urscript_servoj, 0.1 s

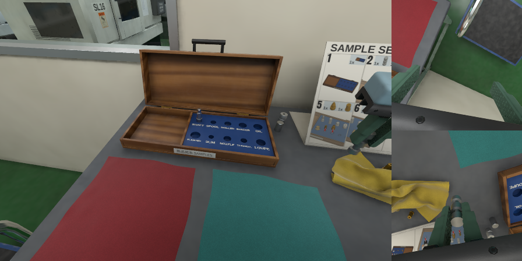R joints 129 67 -61 121 -83 114 -106, 442 -349 160, 16 -7 -98, 36 93 -1, 17. L joints 16 128 39 96 127 -98 28, 461 381 248, 0 0 -100, 0 100 0, 110. Torso joints 262. Base. Head -5 40. Camera 242 -7 372, 76 -7 -64, -9 -100 0
servoj([2.2454, 1.1763, -1.0636, 2.1035, -1.4425, 1.9941, -1.8527]) # right
rq_move(216) # right
servoj([0.2756, 2.2274, 0.6866, 1.6817, 2.2125, -1.7134, 0.4973]) # left
rq_move(0) # left
set_torso([0.262])
set_base([0.000, 0.000, 0.0000])
set_head([-0.0877, 0.6994])

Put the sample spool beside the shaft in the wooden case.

servoj([2.3777, 1.0577, -1.2469, 2.0312, -1.4401, 1.9105, -1.8533]) # right
rq_move(230) # right
servoj([0.2782, 2.2287, 0.6835, 1.6805, 2.2144, -1.7128, 0.4952]) # left
set_base([0.000, 0.000, -0.0001])
